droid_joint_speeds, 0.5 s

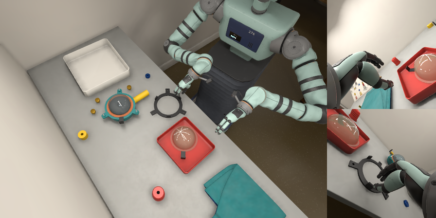R joints 50 27 -49 122 60 -148 136, 479 -84 58, 19 -6 -98, 94 -28 20, 17, tips 13 25 105, 18 54 105, 3 54 105. L joints 50 66 -41 128 34 -79 94, 564 200 168, 55 -5 -83, -83 7 -55, 50, tips 13 -8 104, 18 -70 106, 3 -71 105. Torso joints 197. Base. Camera 994 243 979, -36 -32 -88, -67 74 1

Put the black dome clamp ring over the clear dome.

[0.01, 0.07, -0.15, -0.06, -0.17, 0.26, -0.02, 0.80, 0.000, 0.000, 0.000, 0.000, 0.000, 0.000, 0.000, 0.000, 0.000, 0.00, 0.00, 0.00, 0.00, 0.01, 0.00, 0.00, 0.37, 0.000, 0.000, 0.000, 0.000, 0.000, 0.000, 0.000, 0.000, 0.000, -0.001, 0.000, 0.000, 0.000]
